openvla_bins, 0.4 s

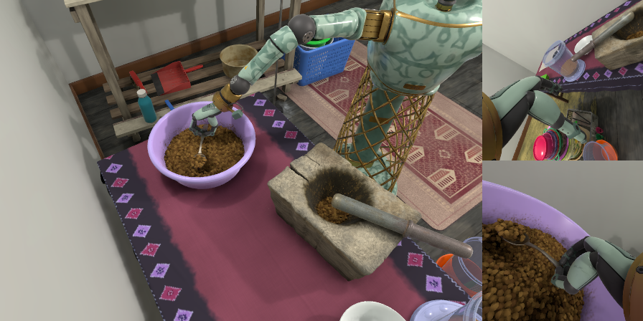R -120 -76 966, -12 78 61, -99 -9 -7, 0, tips 15 28 90, 16 46 92, 5 31 86. L 586 -76 662, 3 61 79, 23 -77 59, 81, tips 13 10 103, 18 -89 104, 3 -89 105. Camera 770, -3 -61 -79

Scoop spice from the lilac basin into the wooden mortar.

128 123 123 120 128 128 0 128 128 128 128 128 128 127 128 129 128 128 128 128 128 128 255 128 128 128 128 128 128 128 128 128
